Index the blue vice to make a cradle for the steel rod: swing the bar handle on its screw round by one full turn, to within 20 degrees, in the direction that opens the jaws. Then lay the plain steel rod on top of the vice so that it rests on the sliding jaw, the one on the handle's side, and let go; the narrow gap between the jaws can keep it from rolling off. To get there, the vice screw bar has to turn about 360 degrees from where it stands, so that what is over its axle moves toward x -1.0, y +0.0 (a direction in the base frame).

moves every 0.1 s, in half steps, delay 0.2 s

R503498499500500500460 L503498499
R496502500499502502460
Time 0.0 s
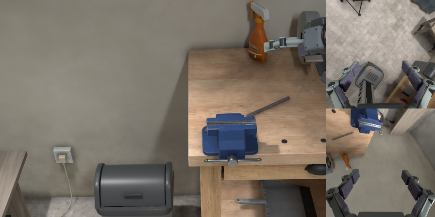C538 R563662505443555561418461458106e636694501 L551716288465594502439475575106e641677247

R485508501500506506460
R463518501500512511460
R440532501500516517460e487508500
R421546500501520526460e485506499
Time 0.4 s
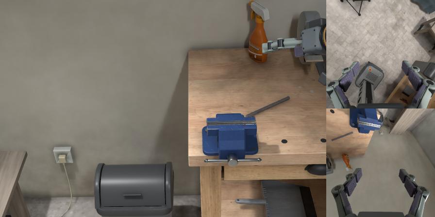C538 R562662506443554562418460460090e636694501 L551716288465594502439475575106e641676248

R411558499503522531460e470530500
R406570495504522536460e448558497
R407580491505520538460e429592490
R414590485506520541500
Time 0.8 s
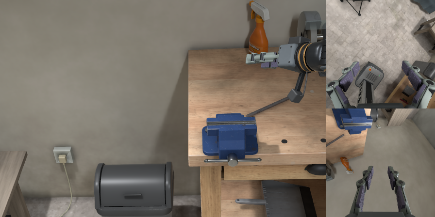C538 R548671506444545570420448469032e633696501 L551716288465594502439476575106e641676248

R427598479507518543500
R448604474505520543500
R467608473505520543500
R492612471502524539500
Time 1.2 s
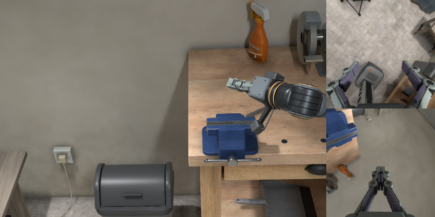C538 R533687504444529578431432476000e621714498 L550716288465594502439476575106e641676248

R511614470501528537500
R533616470496532533500
R548614469493534531500 L503500499
R559612469489536528500
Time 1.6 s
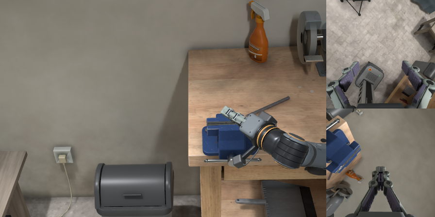C538 R532709498452515586448416485000e616747481 L551716288465594502439476575106e641676248

R566612467488536527500
R564606471486534525500
R559598475487532523500
R545576489490526520500
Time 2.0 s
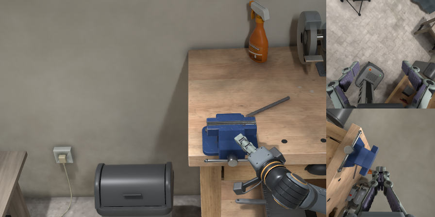C538 R541726493466514593459409499000e621763464 L551716288465594502439476575106e641676248

R530554505493518514500
R516528515
R508512514497504503500
hold
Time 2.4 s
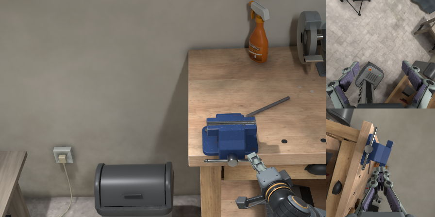C538 R548738491477516596470405509000e628772450 L551717288465594502439475575106e641676248

hold
hold
hold
hold
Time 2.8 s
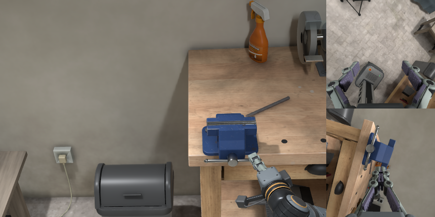C538 R548739492478517596471405510000e629771453 L551717288465594502439475575106e641676248

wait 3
R503500514
R507504528
R508512554
R508522569
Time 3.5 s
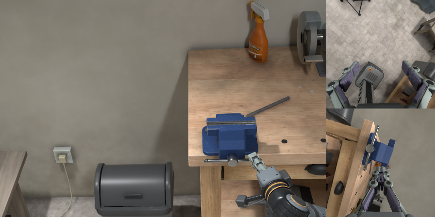C538 R548739493478517596471405510000e629770453 L551717288465594502439475575106e641676248

R509530567
R512536554499500502500
R515540529498500506500
R518542513498502510500
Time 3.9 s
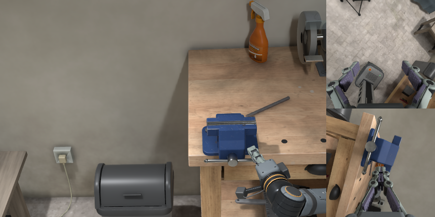C538 R549744504478517596471405510000e636757476 L551716288465594502439475575106e641677248

R516544504496504516500
R513548500495504519500
R504560501493504525500
R493572502491504529500
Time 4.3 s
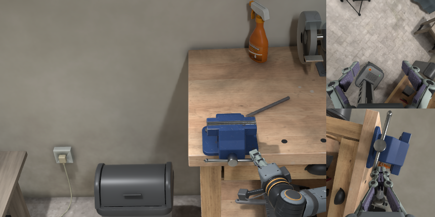C538 R551750506478516596478403511000e639756478 L551716288465594502439475575106e641676248

R476578502489506534500
R457578501489508541500
R438568500488508543500
R423554499488508544500
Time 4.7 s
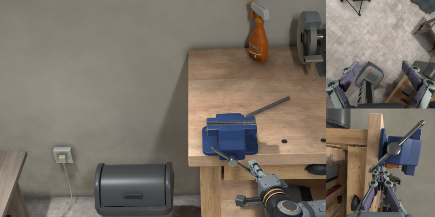C538 R549763507478516596499401516000e640765466 L551716288465594502439475575106e641676248

R413532497488506544500
R410512496489506547500
R412490497489506547500
R416474496487504546500
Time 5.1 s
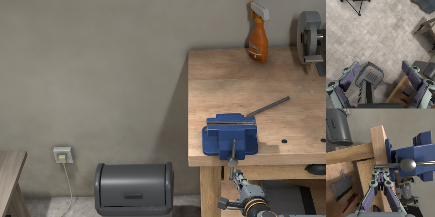C538 R535770507479516597526406521000e628770455 L551716288465594502439475575106e641676248

R426448498489504547500
R439432497489506547500
R458418497489506547500
R476410495489506547500
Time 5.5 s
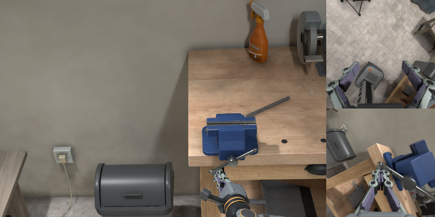C538 R524766507479517596548416525000e618769451 L551716288465594502439476575106e641677248

R497406497491506546500
R517406496491508546500
R537412497491508546500
R555422497491508548500
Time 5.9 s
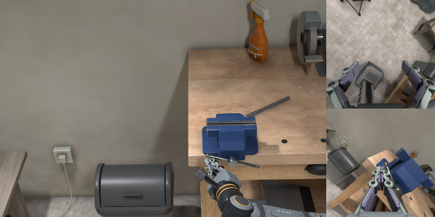C538 R520751506478517596572437528000e610766452 L550716288465594502439476575106e641676248

R574436498491508548500
R588454499491508548500
R598478500491510546500
R601500499491510546500
